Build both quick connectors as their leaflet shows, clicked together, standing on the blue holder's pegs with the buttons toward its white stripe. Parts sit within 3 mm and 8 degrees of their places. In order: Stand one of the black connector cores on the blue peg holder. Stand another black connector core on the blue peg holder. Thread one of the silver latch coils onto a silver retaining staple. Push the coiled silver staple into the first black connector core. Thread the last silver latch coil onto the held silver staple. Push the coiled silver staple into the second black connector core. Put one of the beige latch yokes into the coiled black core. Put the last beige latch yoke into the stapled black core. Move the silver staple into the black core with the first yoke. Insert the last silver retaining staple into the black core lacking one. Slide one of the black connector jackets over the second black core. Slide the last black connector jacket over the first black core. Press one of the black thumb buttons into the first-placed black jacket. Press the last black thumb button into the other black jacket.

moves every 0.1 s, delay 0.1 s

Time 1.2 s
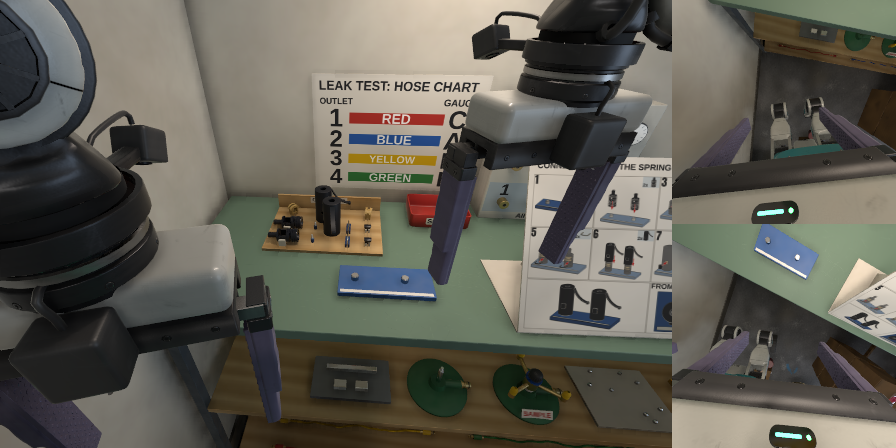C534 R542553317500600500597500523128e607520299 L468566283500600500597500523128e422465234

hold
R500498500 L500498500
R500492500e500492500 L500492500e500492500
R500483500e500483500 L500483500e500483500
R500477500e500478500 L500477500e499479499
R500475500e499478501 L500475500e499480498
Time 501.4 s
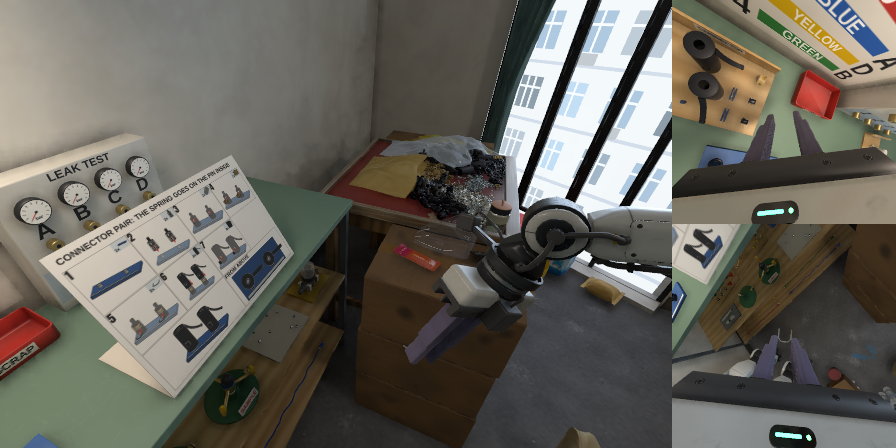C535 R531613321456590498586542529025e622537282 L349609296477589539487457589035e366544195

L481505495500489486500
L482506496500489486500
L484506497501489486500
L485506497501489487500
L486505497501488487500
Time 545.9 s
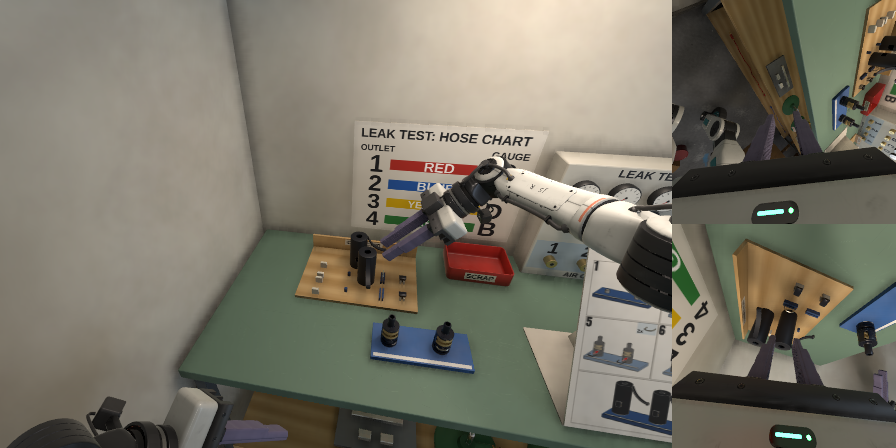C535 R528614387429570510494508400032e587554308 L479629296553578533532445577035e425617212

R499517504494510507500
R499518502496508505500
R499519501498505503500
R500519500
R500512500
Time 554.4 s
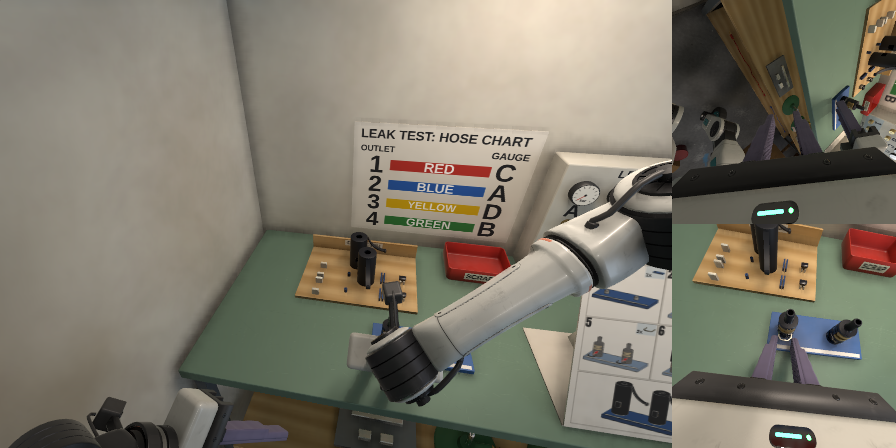C535 R525634338511580559598500482025e581540311 L479630296553578533532445577035e425617212

R501500504
R501500504
R500500503
R500500503
R500500503
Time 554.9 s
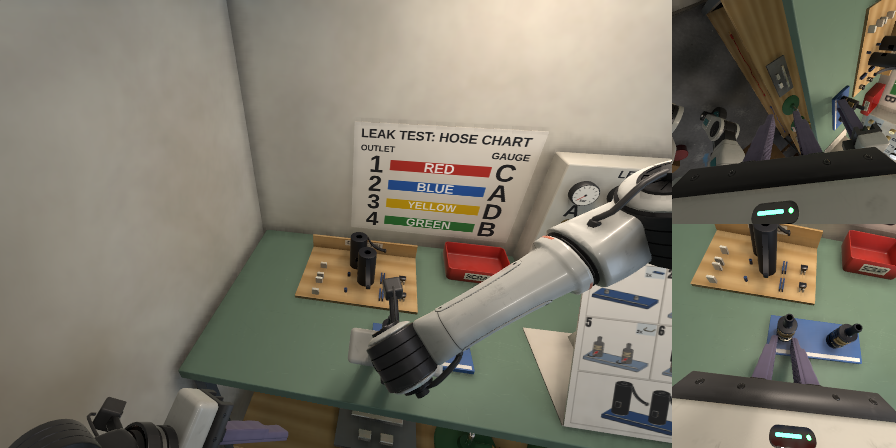C535 R526634340511580559598500482025e581539311 L479630296553578533532445577035e425617212

hold
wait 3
R500500501
R500500499
R499500498
R499500497
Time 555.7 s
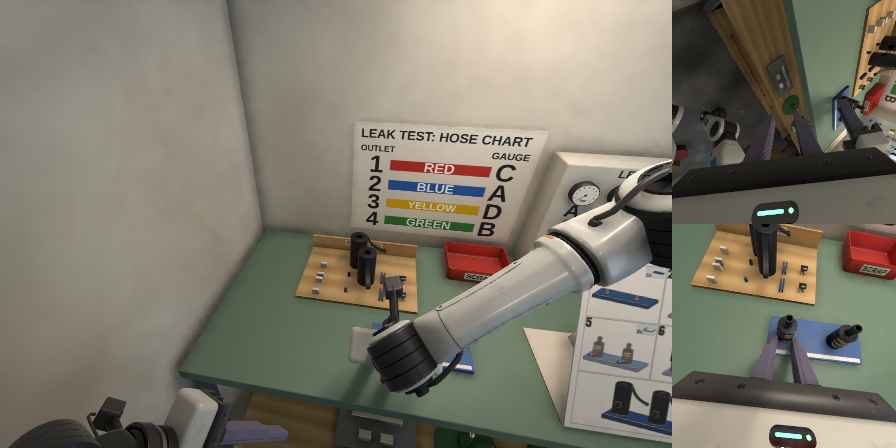C535 R526633340511580559598500482025e581539311 L479630296553578533532445577035e425617212

R499500497
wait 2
R500500499
R500500500499500500514
R500500500500500500507e498497500
Le500501501
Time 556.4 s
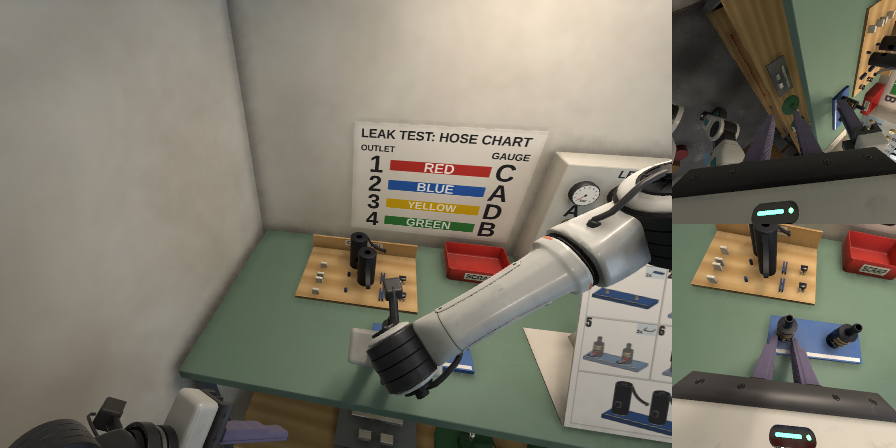C535 R526633340511580559598500482025e581539311 L479630295553578533532445577035e425618212

hold
hold
hold
hold
hold
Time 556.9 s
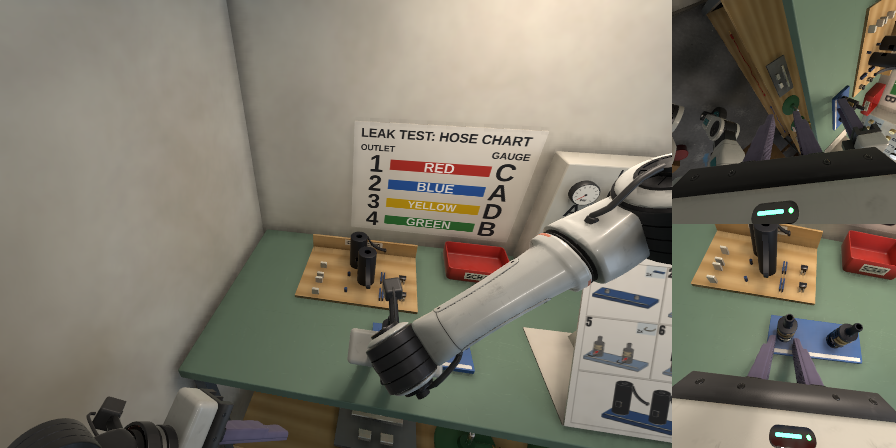C535 R526633340511580559598500482032e580538311 L479629296553578533532445577035e425617212

hold
R499493494
R498485488500500500523
R499480488
R499476493500501500500
R500469501502505498500
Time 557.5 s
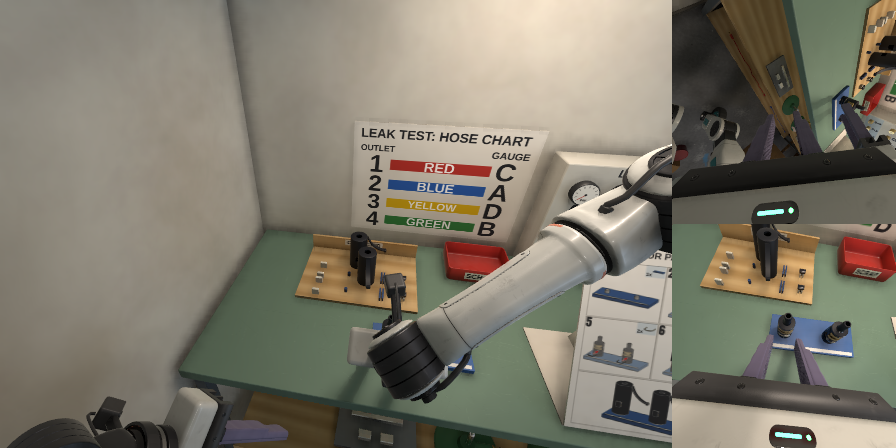C534 R524624335511580560598500482055e580533310 L478629295553578534532445577035e424616211

R499464512504509496500
R498468528503510497500
R497475541502510498500
R496481547500510499500
R494485549499509501500
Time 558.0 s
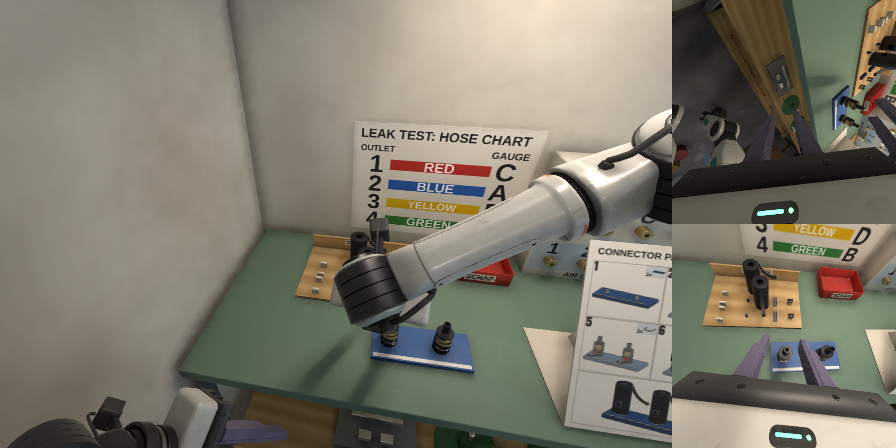C535 R524609352525577559593497464055e575527311 L479629296553578533532445577035e425617212

R492489550500507502500
R491492551500505502500
R490494551499504502500
R490496548498504502500
R493502537498504503500
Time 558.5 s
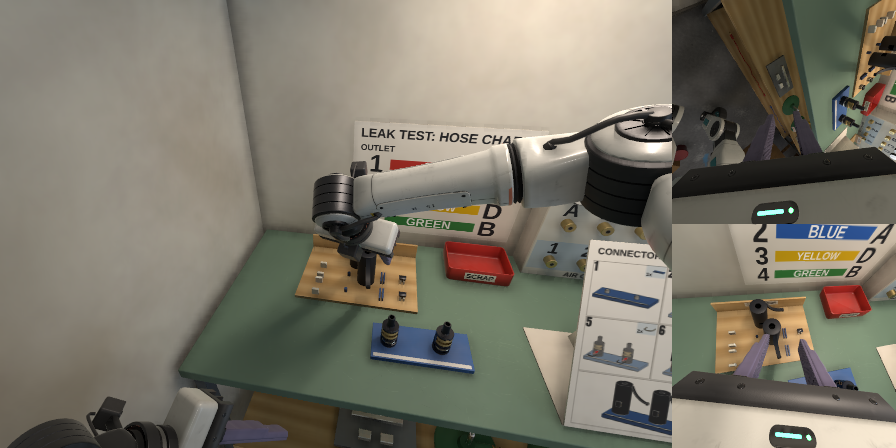C535 R519605380529579553589498454055e564529313 L479629296553578533532445577035e425617212

R496510525499504503500
R499516516500502502500
R501518509
R502512503
R501504501501500500500
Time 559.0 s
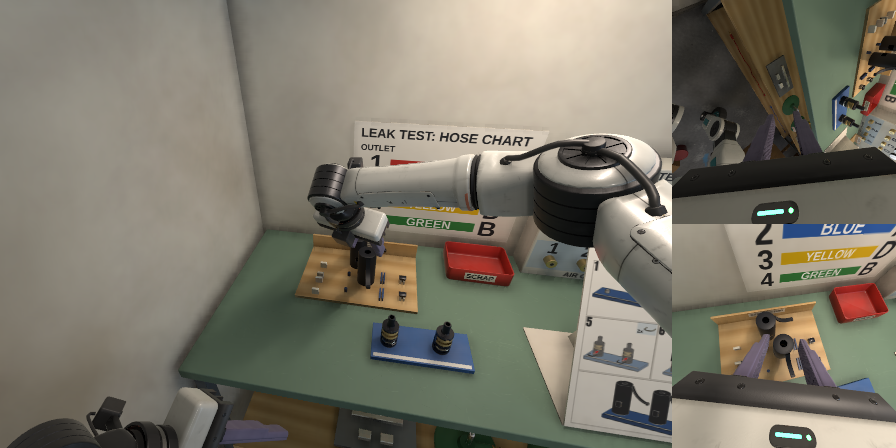C535 R517611387529581551587500451055e558535313 L478629295553578534532445577035e424616211

hold
hold
hold
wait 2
R500506501
R501512502500499500500
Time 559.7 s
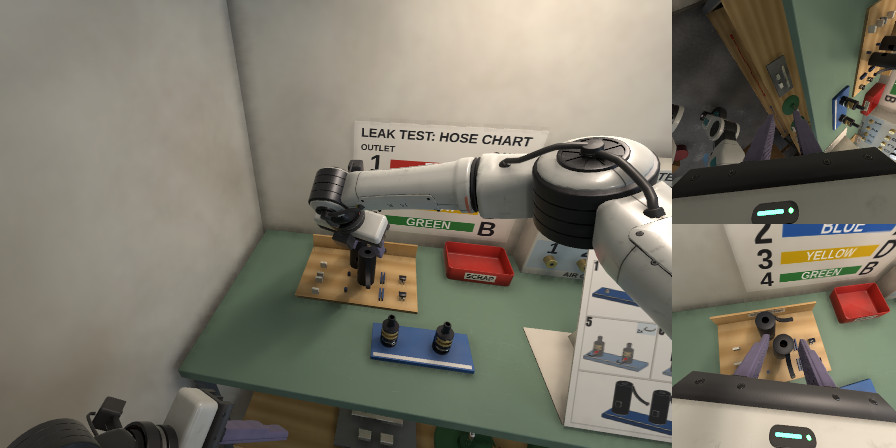C535 R519612388529581551587500450055e559536313 L479629296553578533532445577035e425617212

R501515501
R500514500
R499513500
R500512500
R500508500
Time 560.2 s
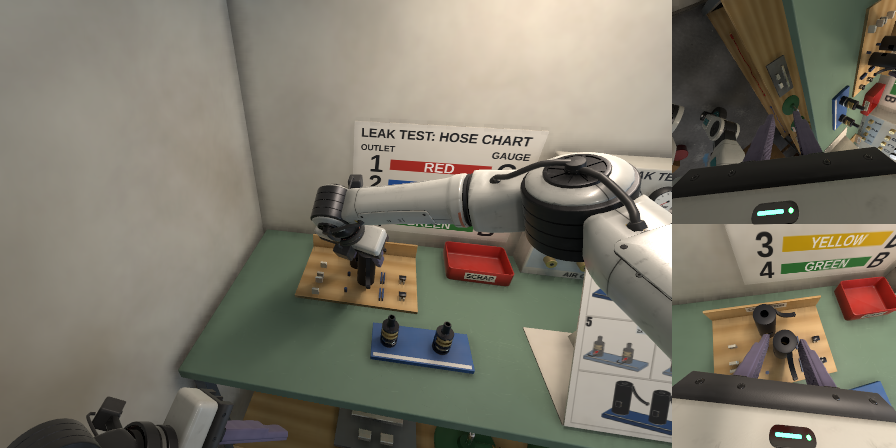C535 R519620388529581551587500451055e558540314 L479629296553578533532445577035e425617212

R500504500
hold
hold
R500500500499500500460
R500500500499500500460
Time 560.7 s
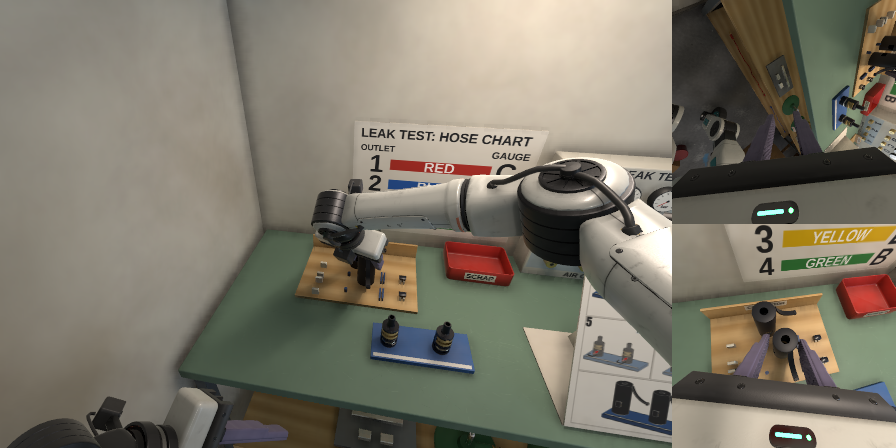C535 R519621388529581551587500451055e558541314 L479629296553578533532445577035e425617212

R500500500500500500460
hold
R500500500500500500460
R500500500500500500490
R500500500500500500490
R500500500500500500490
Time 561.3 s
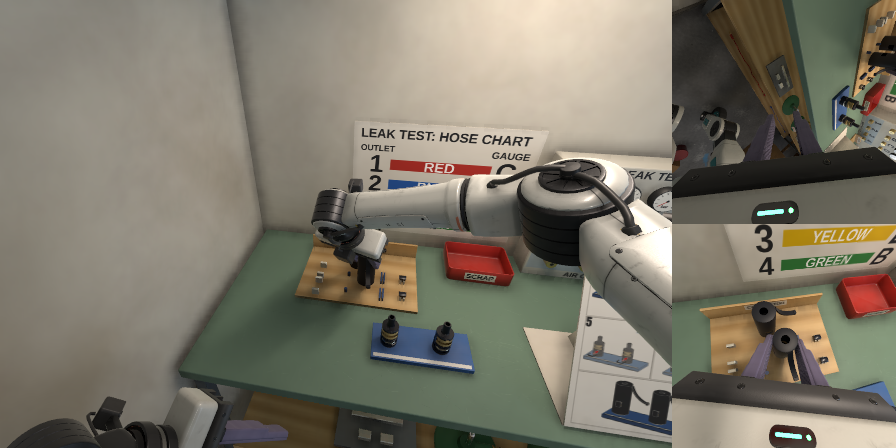C535 R519621388529581551587500451042e558541314 L479629296553578533532445577035e425617212

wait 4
R500492500
R500484500
R500482500500499500500
R500484499500498500500
R500489495500493500500
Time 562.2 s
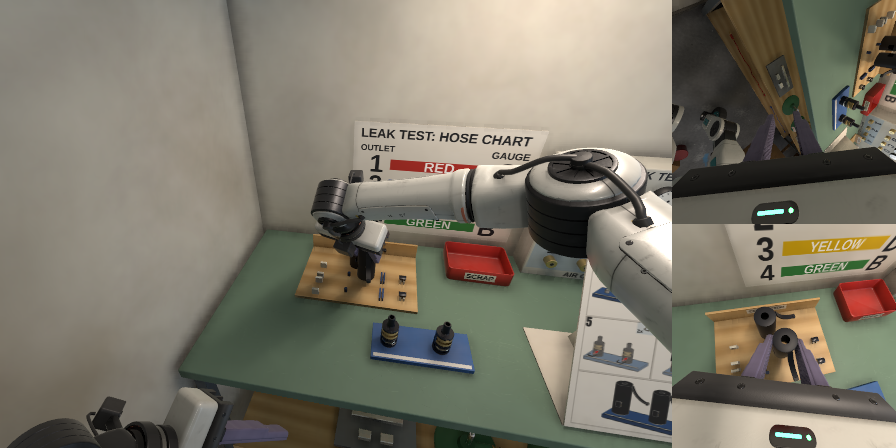C535 R519616388528581551587500452042e559538313 L479629296553578533532445577035e425617212

R501491491500488500500
R504489481500485500500
R505485472499483500500
R508482465499483500500
R509480462499483500500
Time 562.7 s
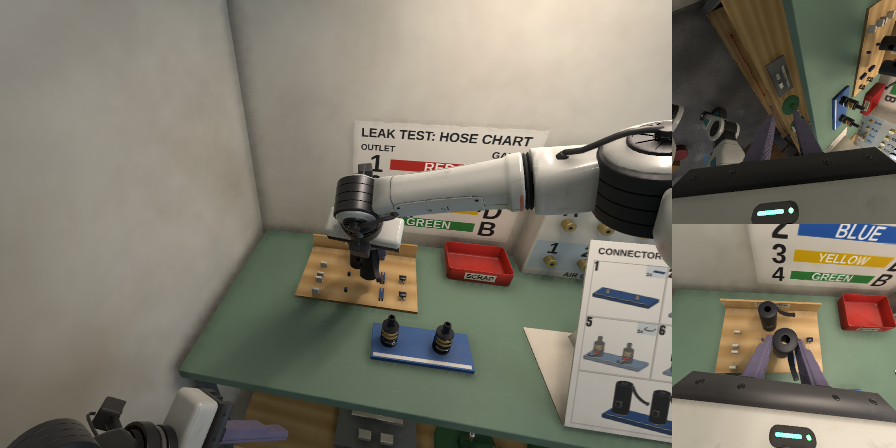C535 R519607377513581557597500477042e578528310 L478629295553578534532445577035e424616211

R509481462499482500500
R508483465499482500500e539487481
R507487472499482500500
R505491478499483499500
R504493481500483500500
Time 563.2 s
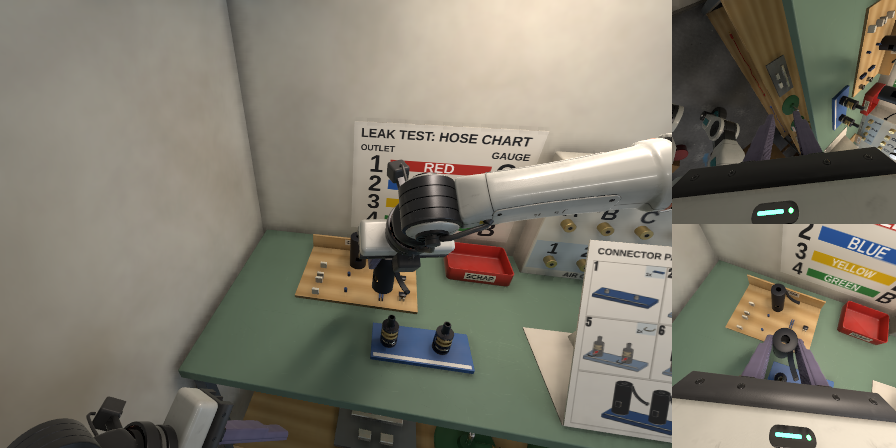C535 R524599361495581558600501507042e597524302 L479629296554578533532445577035e425617212

R503493483500482500500
R503493484500482500500
R502495485500482500500
R502496488500482500500
R502497489499482500500
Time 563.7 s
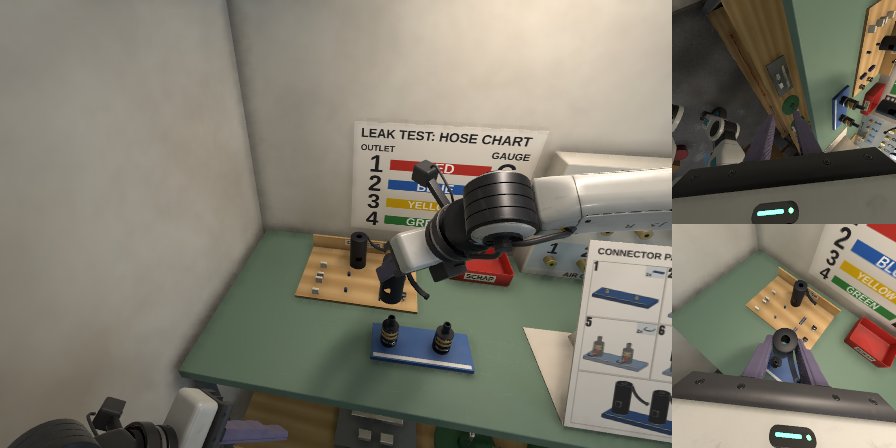C535 R526596351476581554592500540042e612525292 L479629296553578533532445577035e425617212

R501498490499482500500
R500498492500483500500
R500499494500483500500
R500500495500483500500
R499503496500486500500
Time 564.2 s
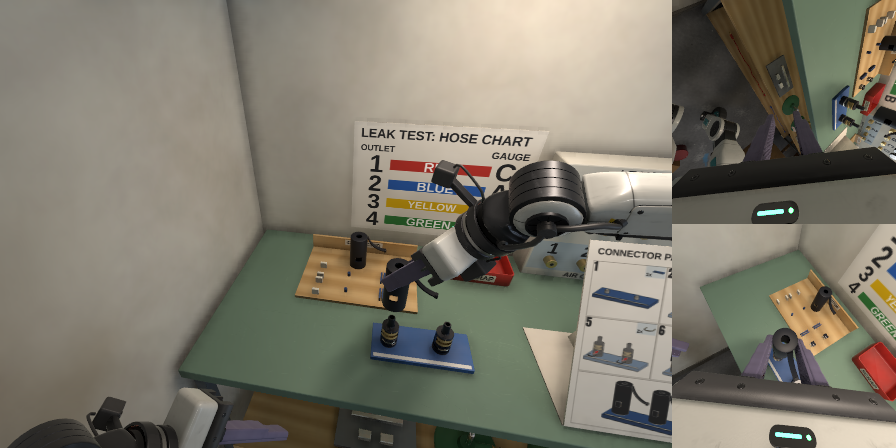C535 R527594346458581541571501571042e621529283 L479629296553578533532445577035e425617212

R499507498500489500500e502501498
R499513499500494500500e501502500
R500516500e499503502
R501512500
hold
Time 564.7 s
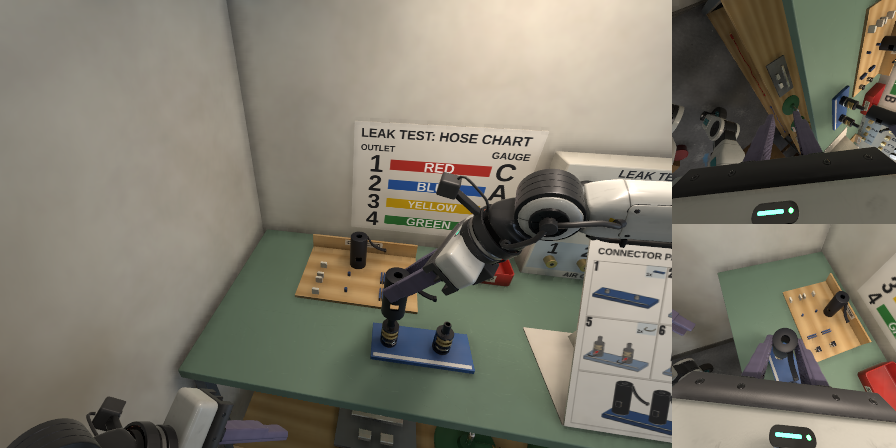C535 R525599345453581534560501580042e620530283 L478629295553578534532445577035e424616211

hold
hold
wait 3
R500506499500499500500
R500513498
R500515499
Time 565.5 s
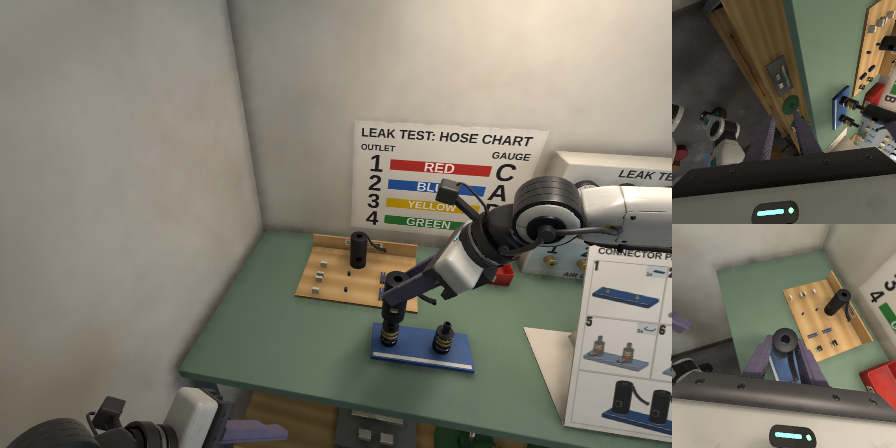C535 R527602345453581534560501580042e621531284 L479629296553578533532445577035e425617212

R500513499
R500510500
R500509500
R500508500
R500507500
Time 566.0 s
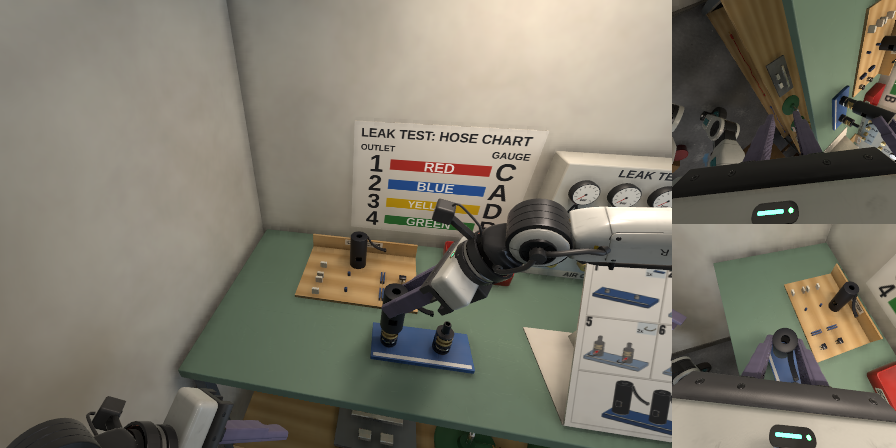C535 R526608345453581534560501580042e620532284 L479629296553578533532445577035e425617212

hold
hold
hold
R500503500499500500500
R500501500
R500499500
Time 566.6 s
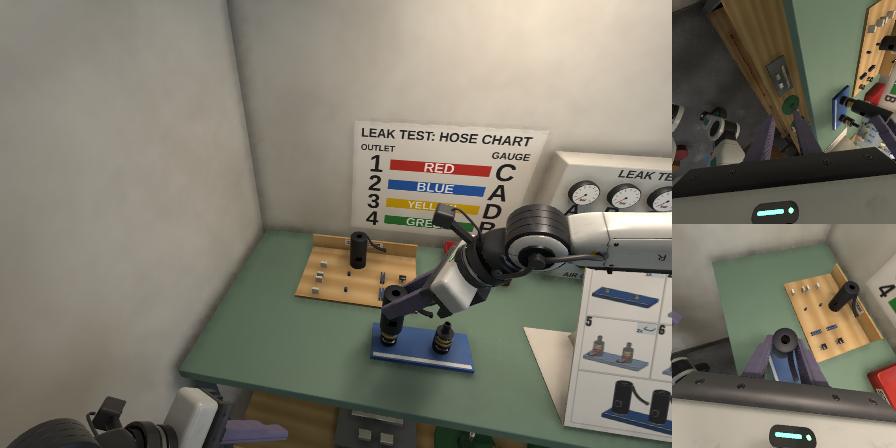C535 R526609345453581535560500580042e620533285 L479629296553578533532445577035e425617212

R500498501
hold
hold
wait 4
R500501500
R500502500
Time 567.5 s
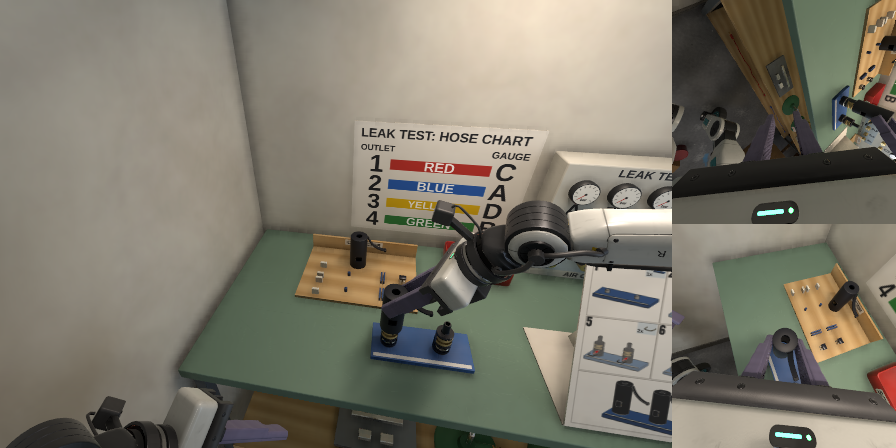C535 R526608345453581534560501580042e620533285 L479629296553578533532445577035e425617212

R500503499
hold
R500503499
hold
hold
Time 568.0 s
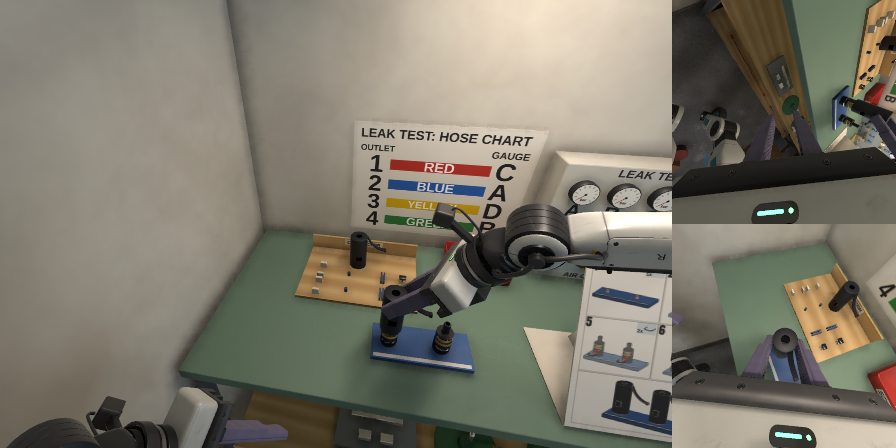C535 R526609345453581535560501580042e620533285 L479629296553578533532445577035e425617212

hold
R501501499
R501500499
R500499500
R500499500
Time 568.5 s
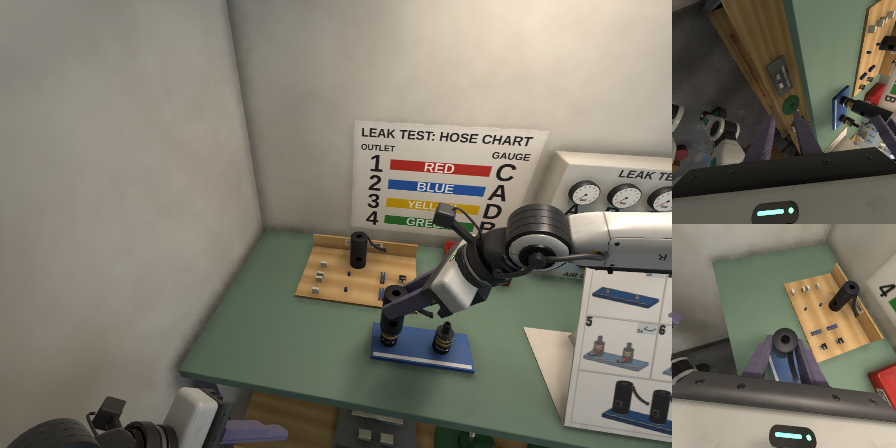C535 R527609345453581535560501580042e620533284 L479629296553578533532445577035e425617212

hold
R500500500
R500501500
R500502500
R500502500
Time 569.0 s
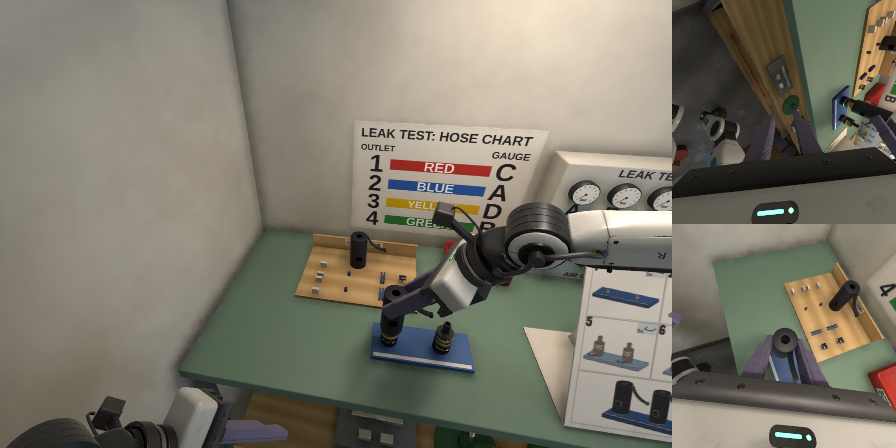C535 R526609345453581534560501580042e620533284 L479629296553578533532445577035e425617212

R500503500
hold
hold
hold
R501504499
R501505499
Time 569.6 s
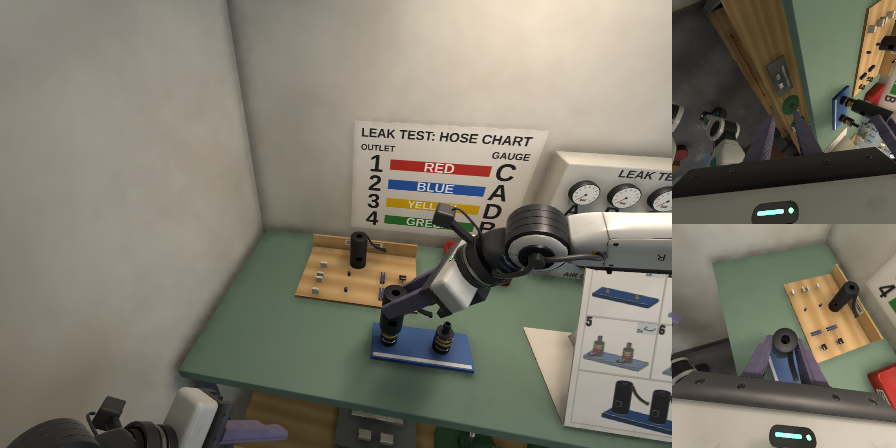C535 R526609345453581535560501580042e620533284 L479629296553578533532445577035e425617212

hold
R501506499
R501507499
R501508498
hold
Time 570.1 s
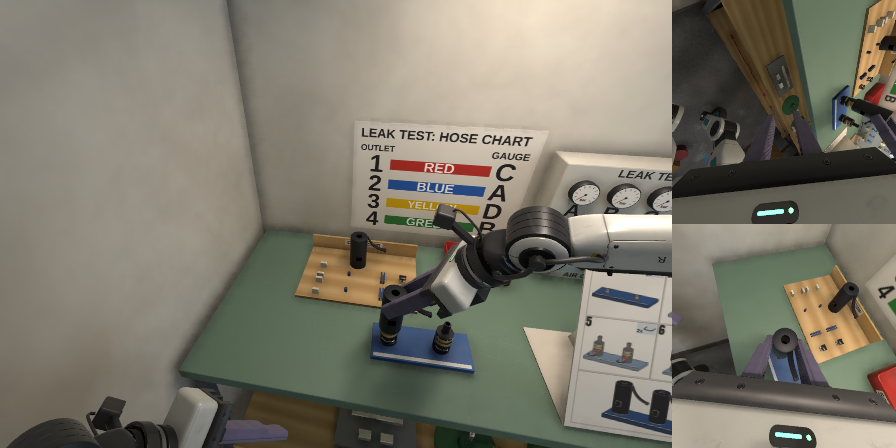C535 R526609345452580536560500580042e620534284 L479629296553578533532445577035e425617212

hold
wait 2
R501507499
R500507499
hold
R500507499
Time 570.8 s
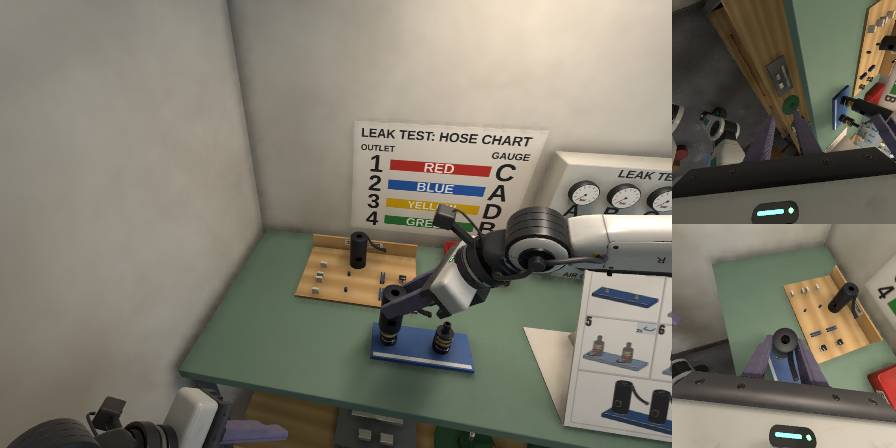C535 R526609346452580536560500580042e620534285 L479629296553578533532445577035e425617212

hold
R500507499
hold
hold
hold
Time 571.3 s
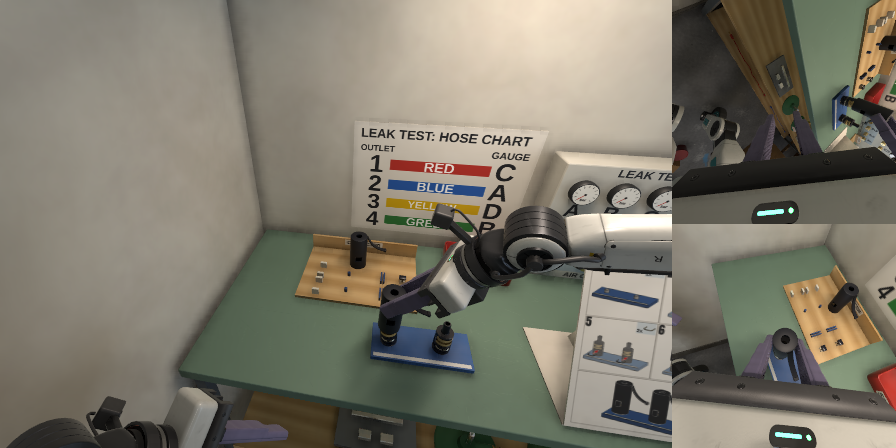C535 R526609346452580536560500580042e620533285 L479629296553578533532445577035e425617212

hold
R501505498
R501502499499500500500
R501501499
R500499499500500501500
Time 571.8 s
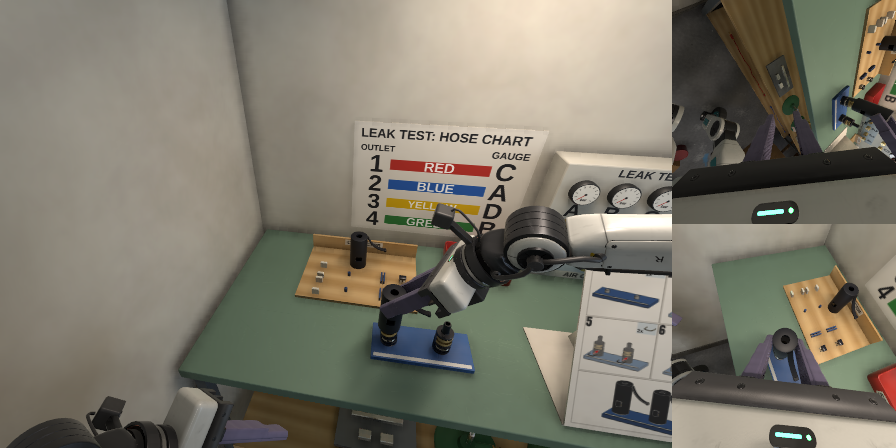C534 R525609345452580536560500580042e619533285 L478629295553578534532445577035e424616211

hold
hold
hold
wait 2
R500501500
R500502500
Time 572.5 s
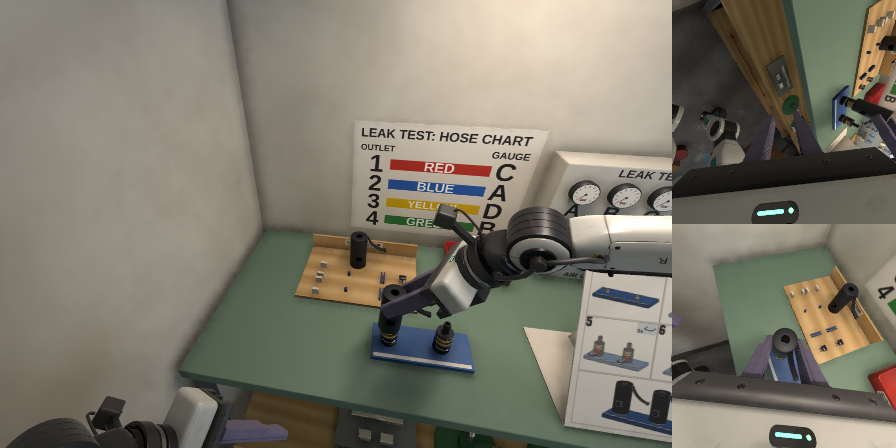C535 R526609345451580536560501580042e621534284 L479629296553578533532445577035e425617212

R500502500
R500502500
R500502500
R500503500
hold
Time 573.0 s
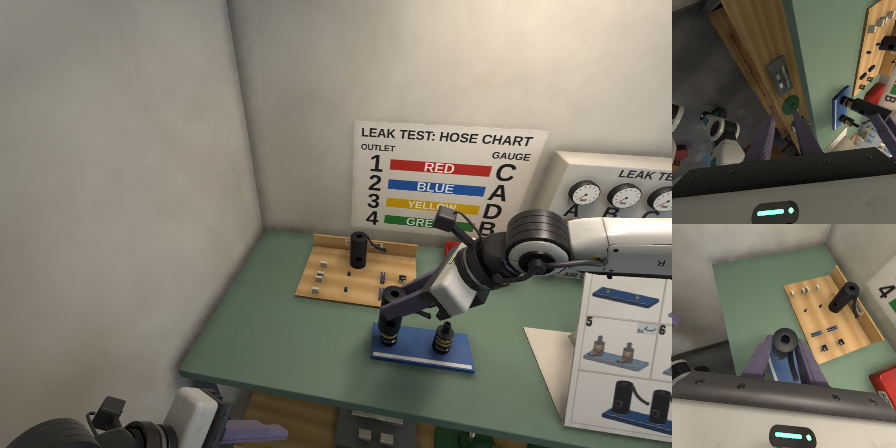C535 R526610345451580536560501580042e621534284 L479629296553578533532445577035e425617212

R500501500
hold
hold
hold
R501502500499500499500e498496502
R502504500498500498500
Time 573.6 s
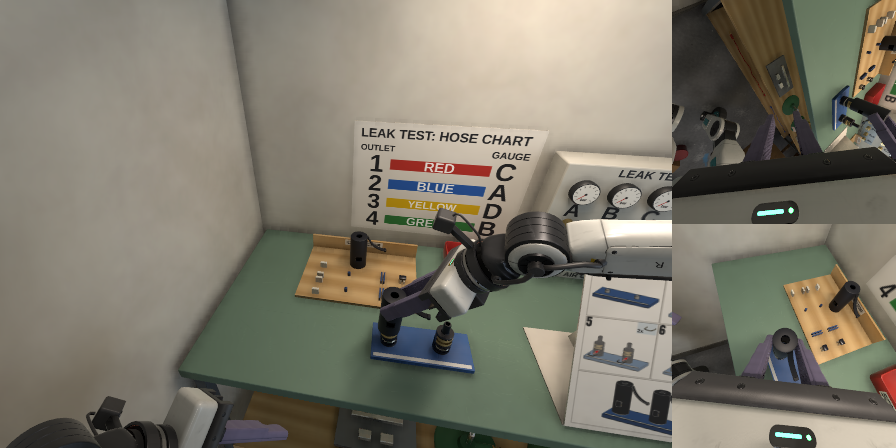C535 R526611345452580535560501580042e620534285 L479629296553578533532445577035e425617212

R501505500
R500506499
R500506499
R500506499
R500505499
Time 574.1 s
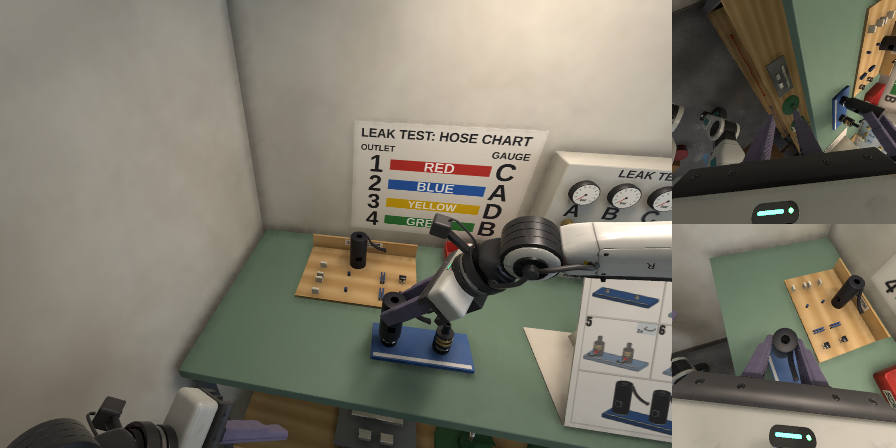C535 R526614345453581535560501580042e619534286 L479629296553578533532445577035e425617212

R500505499
R500504500
R500504500
R500503500
R500503500
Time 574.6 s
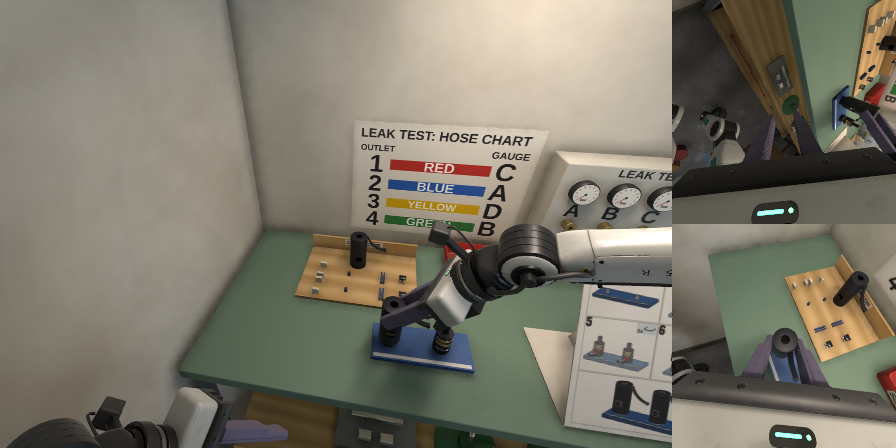C535 R526616345453581535560501580042e619535286 L479629296553578533532445577035e425617212

hold
R500501500
hold
hold
R500502500
R500504500
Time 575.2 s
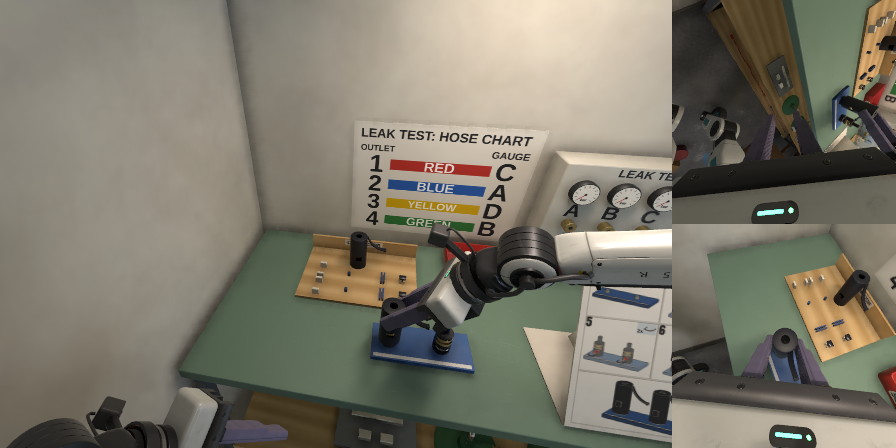C535 R526617345453581535560501580042e619535286 L479629296553578533532445577035e425617212

R500504500
R500504501
R500504500
R500503500500500499500
R500502500
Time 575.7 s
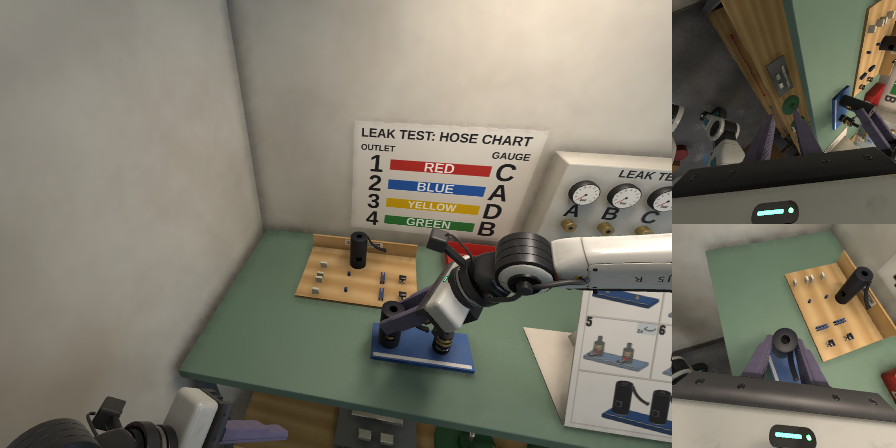C535 R526619345453581535560501580042e618536287 L479629296553578533532445577035e425617212

R501503500
R501505500499500499500
hold
R501506500
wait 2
R501503500499500500500
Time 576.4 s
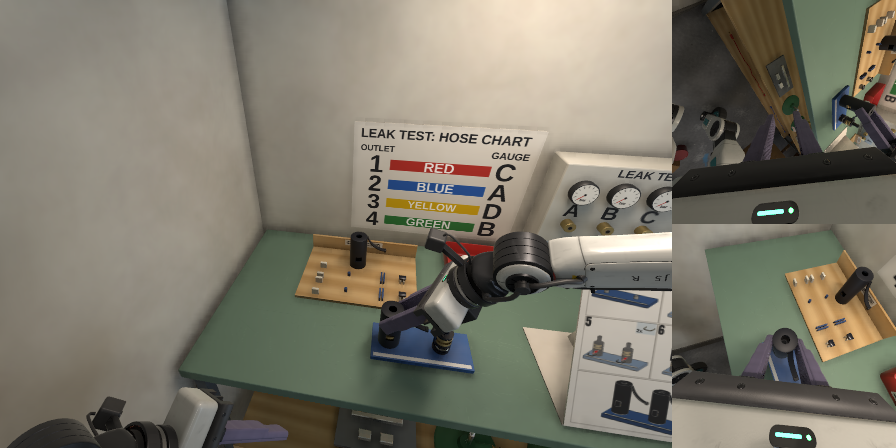C535 R526619345453581535560500580042e618536288 L479629296553578533532445577035e425617212

R501501500
R500499500500500500500
R500497500
R500496500
hold
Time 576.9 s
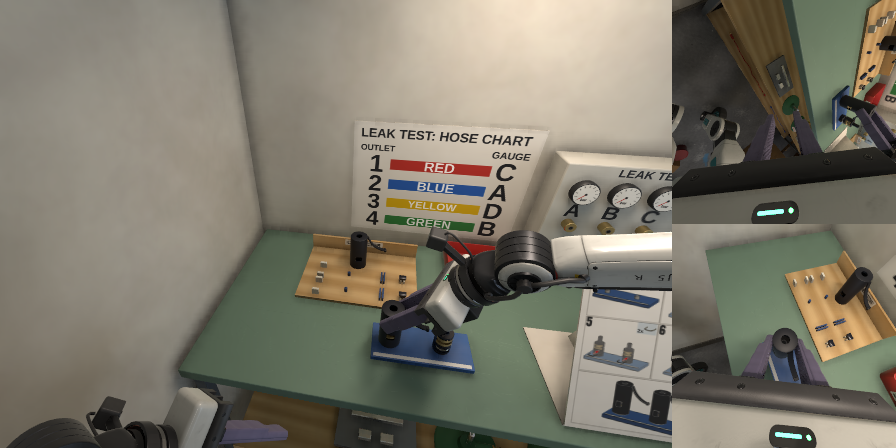C535 R525618345453581534560501580042e618535287 L478629295553578534532445577035e424616211

hold
hold
R500501500
R500503501
R500504500
R500504500
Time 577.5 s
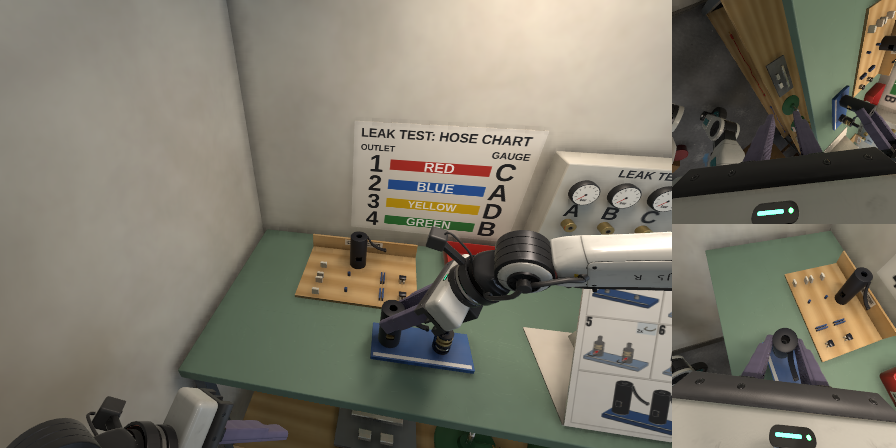C535 R526619345453581535560501580042e618536287 L479629296553578533532445577035e425617212

R501504499499500500500
R501506499499500499500
R501508499
R501510499498500499500
R501512499
